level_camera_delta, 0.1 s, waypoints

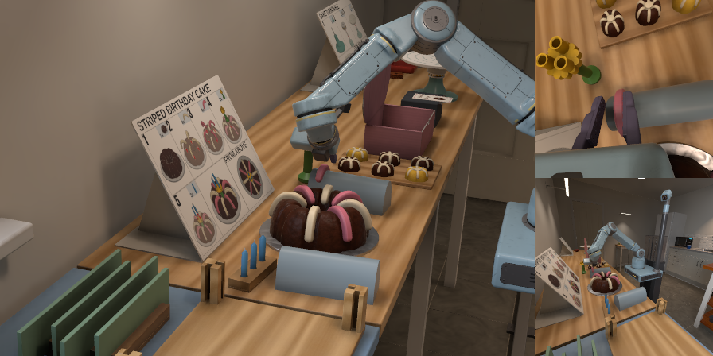R 171 656 1926, 27 72 64, 92 0 -39, 27. Base. Camera 753, 1 35 94, 100 -4 0

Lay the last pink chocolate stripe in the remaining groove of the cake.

R500523506499500501500 B500500500
